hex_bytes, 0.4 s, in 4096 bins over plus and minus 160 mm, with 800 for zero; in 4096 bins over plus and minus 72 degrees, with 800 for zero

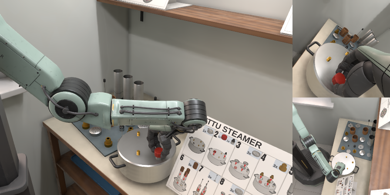R 68 616 706, 2 100 4, -54 -2 84, 25, tips 20 33 149, 31 77 150, 8 76 149, -14 52 67. Base. Camera 752, 2 49 87, 100 -3 0

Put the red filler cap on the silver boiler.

8047FC88D800800815EA8800800800800800800800800800800800800800800800
